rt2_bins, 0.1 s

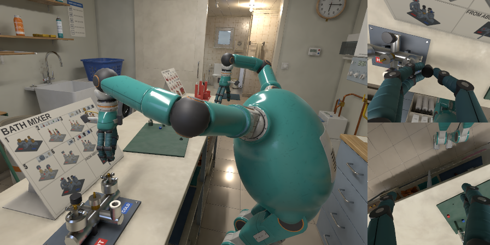R 345 -239 201, 0 -1 -100, 4 100 -1, 126, tips 0 -75 146, 12 74 147, -12 74 147. L 393 544 158, -2 3 -100, 49 -87 -4, 14, tips 0 16 145, 12 -16 147, -12 -15 146. Base. Camera -151 974 501, 50 -80 -33, -84 -54 5

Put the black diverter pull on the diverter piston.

0 128 128 128 128 128 128 0 128 128 128 128 128 128 128 128 128 116 145 130 128 127 140 255 128 128 128 128 128 128 128 128 128 128 128 128
